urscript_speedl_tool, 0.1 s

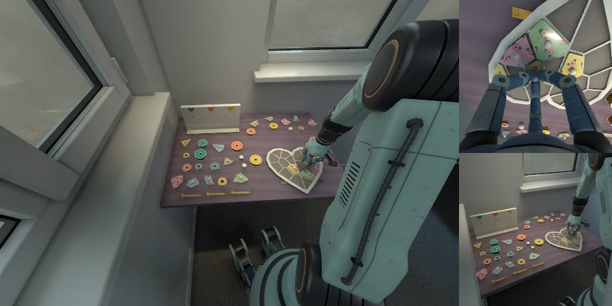R 365 593 403, 0 100 1, -96 0 26, 7, tips 0 -11 146, 9 5 146, -11 7 146. Base. Camera 632, 0 79 61, 100 0 0

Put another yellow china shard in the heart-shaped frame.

speedl(in_tool([0.005, 0.004, 0.021, 0.00, 0.00, 0.00]), a=5)
rq_move(255)
set_thumb([0.000, 0.000, 0.000])
set_index([0.000, 0.000, 0.000])
set_middle([0.000, 0.000, 0.000])
set_base([0.000, 0.000, 0.00])
